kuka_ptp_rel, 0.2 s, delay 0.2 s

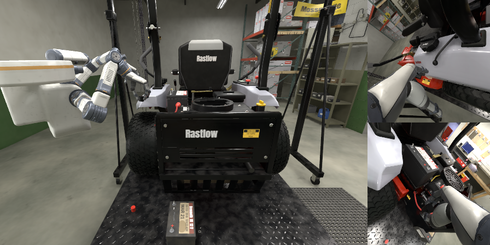R joints -49 81 109 113 -94 114 -153, 276 -431 1310, 2 1 -100, 94 -35 2, 18, tips 15 33 123, 21 66 125, 4 66 125, -13 61 122, -27 63 109. L joints 131 15 -90 81 -86 92 -114, 459 -8 1356, 0 0 -100, -100 0 0, 96, tips 15 12 123, 21 -106 124, 4 -106 125, -13 -107 122, -28 -104 102. Torso joints 694. Camera -168 -1222 1476, 65 68 -33, 72 -69 -1

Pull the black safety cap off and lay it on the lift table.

R: PTP_REL {A1 0.31, A2 -8.01, A3 -2.20, A4 4.82, A5 -0.40, A6 -0.64, A7 -0.35}
R: GRIP(2.8)
